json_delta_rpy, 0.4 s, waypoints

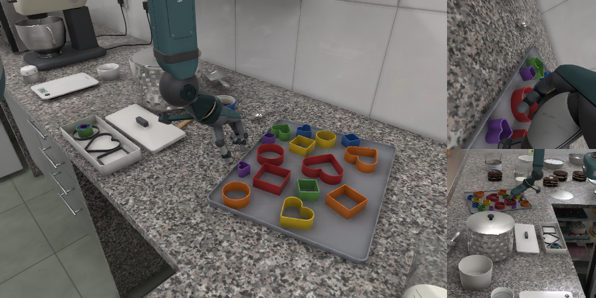R 544 5 63, 15 -31 -94, 90 44 0, 26, tips 15 18 124, 15 75 125, 6 43 74. Base. Camera 190 -519 498, 43 71 -56, 84 -53 -3

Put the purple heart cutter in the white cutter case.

{"arm": {"position": {"x": 7.0, "y": -12.4, "z": -9.0}, "rotation": {"roll": -0.8, "pitch": -0.3, "yaw": -0.5}, "thumb": {"thumb_x": 0.1, "thumb_y": -0.1, "thumb_z": 0.0}, "index": {"index_x": 0.0, "index_y": 0.1, "index_z": 0.0}, "middle": {"middle_x": 0.0, "middle_y": 0.0, "middle_z": 0.1}}}
